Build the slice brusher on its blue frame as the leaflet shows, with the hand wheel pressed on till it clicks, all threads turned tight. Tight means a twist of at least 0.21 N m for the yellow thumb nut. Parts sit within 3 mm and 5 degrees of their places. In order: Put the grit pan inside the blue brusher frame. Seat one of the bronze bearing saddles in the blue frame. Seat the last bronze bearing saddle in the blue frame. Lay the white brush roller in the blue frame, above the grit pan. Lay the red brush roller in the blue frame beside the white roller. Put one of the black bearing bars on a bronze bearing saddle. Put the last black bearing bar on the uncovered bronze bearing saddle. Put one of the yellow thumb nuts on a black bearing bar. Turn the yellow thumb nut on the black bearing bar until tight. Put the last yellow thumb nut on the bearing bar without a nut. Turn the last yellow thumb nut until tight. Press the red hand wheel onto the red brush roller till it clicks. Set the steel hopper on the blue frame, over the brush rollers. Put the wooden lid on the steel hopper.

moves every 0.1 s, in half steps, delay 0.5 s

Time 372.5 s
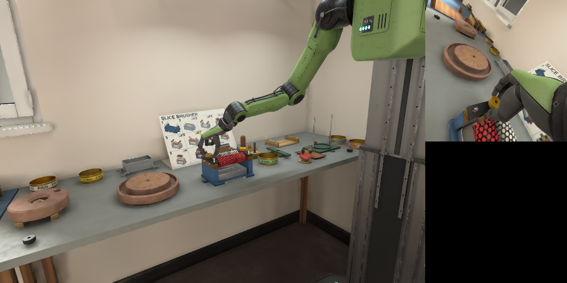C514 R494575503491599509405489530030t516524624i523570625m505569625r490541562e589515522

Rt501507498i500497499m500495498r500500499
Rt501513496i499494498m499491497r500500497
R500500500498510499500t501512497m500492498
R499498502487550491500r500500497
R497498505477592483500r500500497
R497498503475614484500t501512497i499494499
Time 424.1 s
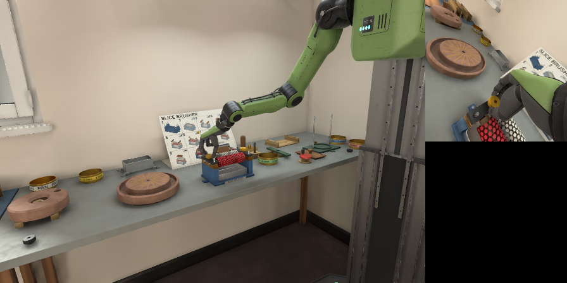C514 R494576504500600500425500566023t515529624i524567625m506566625r490541561e580518513

Rm499493498r500501498
hold
Rt501513496i499495499m500495498
R499500498500498500500t500505499i500498500m500498500r500500501
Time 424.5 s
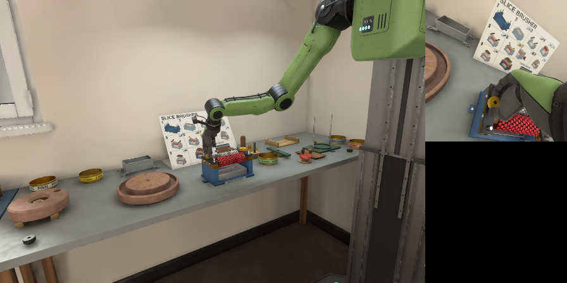C514 R494576504501599488495512599023t514528624i524566625m507566625r490541558e567517501

R499500498501496502500t500499500i500501500m501501500r500499501
R499500498499492502500t500498500i500502500m500503500
R499500498501484502500t500497500i500504500m500504500
R499500498503450503500
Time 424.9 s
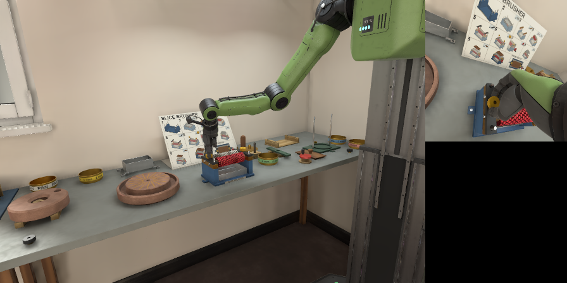C514 R494576504501599488500512599023t515528625i524567625m506565625r490542556e566517500

R499502496508414506500i500501500
R503502497514392506500t500499500i500499500r500499504
R505500496519388509500r500499505
R505502495525388514500r500499506
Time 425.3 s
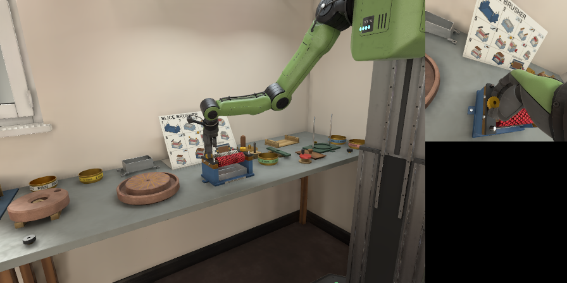C514 R494576504501599488497512599026t515526625i524568625m506567625r490542557e567517501

R505502495526394518500r500500505
R505502495516432514500r500500504
R503502497506474507500
hold
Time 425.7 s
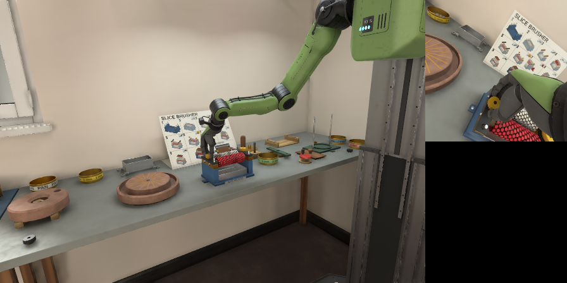C514 R494576504503600494447506585031t515524625i524570625m506570625r490541557e577519509

hold
Rt500505500i500496500m500496500r500500501
Rt500506500i500495500m500495500
Rt500506500i499500500m501500500
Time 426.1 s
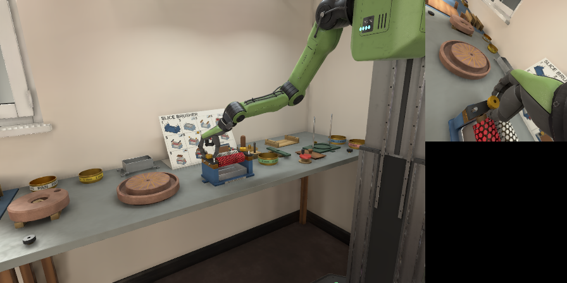C514 R495576504492599509406489531031t515524625i524570625m506570625r490540564e589515522

Rt500501500i500499500m500499500
Rt501507498i499496499m500496499r500500499
Rt501513496i499491498m499492497r500500497
R500500500498508499500t501517494i499489497m499490496
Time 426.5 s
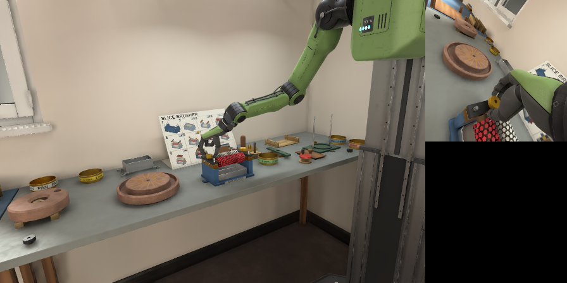C514 R495576504491599509405489530027t515526625i524568625m506568625r490540566e589515522

R496500501487546491500t501516495r500500497
R494500502477588483500m500491497r500500497
R494498502474612482500t502516495
R494498502477616485500t502517495m500493498r500500497
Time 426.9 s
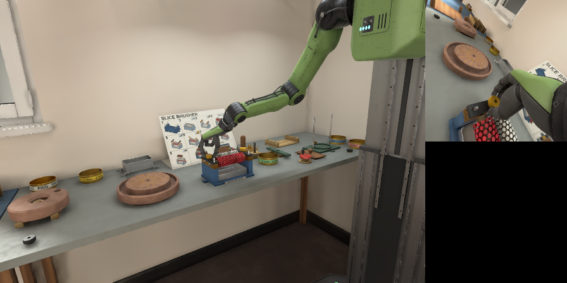C514 R495576504491599509405489530025t515529625i524568626m506568626r490540566e589515522

R497498503483618490500
R498498501490610492500t504518495i498493499r500501497
R499500498496572495500
R499500498
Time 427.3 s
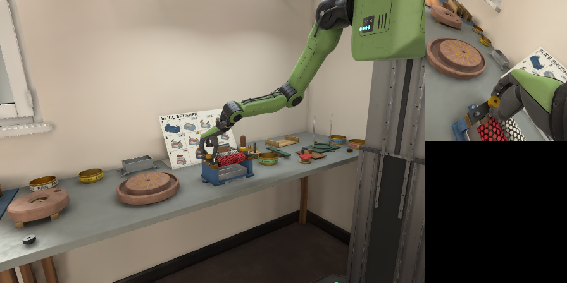C514 R494576504498600502419498558021t514530624i525566625m506566624r490541562e584518516

Ri499492498r500501498
hold
hold
hold
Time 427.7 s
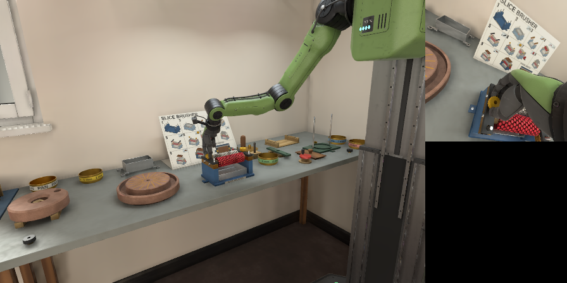C514 R494576504501599488487512598022t513528625i524565625m506565624r490541559e569518502

R496502495t502519494i498493498m500495499r500501500
R496502495498500501500
hold
R496502495
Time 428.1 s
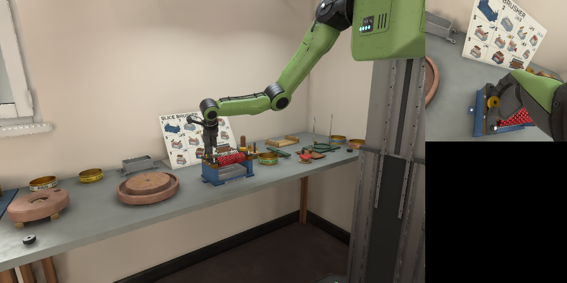C514 R494576504501599488499512599022t515528625i524565625m506565624r490542556e566517500

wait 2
Rt501511497i499496499m500497499
R496502495500496500500t500501500i500499500m500499500
R497502497500492500500t500499500i500501500m500501500
R497502497500484500500t500497500i500502500m500503500
R499502496503450503500t500497500i500504500m500504500
R501502496506412507500
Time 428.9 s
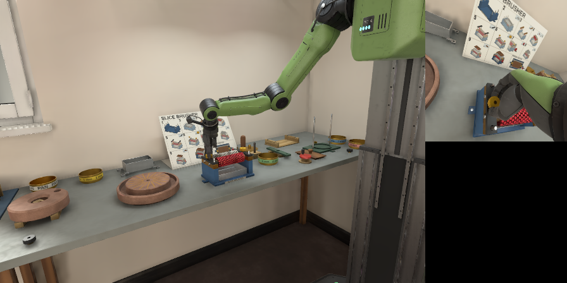C514 R494576504501599488499512599022t514529625i524566625m506565625r490543556e566517500

R503500497513392509500i500501500
R505500496520388511500t500498500i500499500r500499503
R505502495525388514500t501499499i500499500m501499500r500499505
R505504495525396516500r500499505
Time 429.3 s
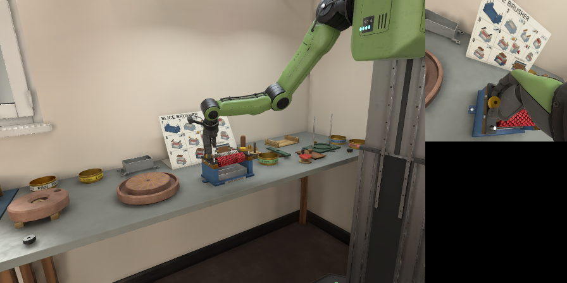C514 R493576504502599488490512599027t514526625i524568625m505568625r490543556e567517501

R505502496518432512500m501500501r500499505
Rr500499504
R499500498501496502500r500499504
hold
